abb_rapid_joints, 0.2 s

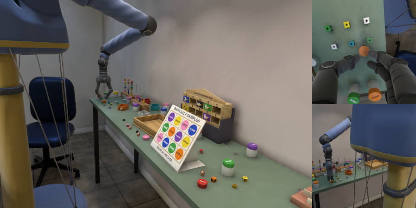R joints 76 8 -115 104 -67 -20 34, 524 102 50, 0 0 -100, -87 48 0, 17, tips 0 -20 176, 15 19 178, -15 19 178. Torso joints 922. Base. Camera -338 -1343 442, 68 68 -26, 72 -70 4
MoveAbsJ [75.7,8.0,-114.9,104.4,-67.5,-20.4,34.5], vmax, fine, tool0;
g_MoveTo 17.0;
Set_thumb [0.0,-20.4,176.2];
Set_index [15.2,19.2,178.3];
Set_middle [-15.2,19.0,177.9];
Set_torso [921.5];
Set_base [0.0,0.0,0.0];

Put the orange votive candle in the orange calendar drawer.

MoveAbsJ [75.4,8.3,-115.1,104.6,-67.3,-20.8,34.4], vmax, fine, tool0;
Set_thumb [0.0,-20.2,176.4];
Set_index [15.2,18.6,177.7];
Set_middle [-15.2,18.8,177.9];
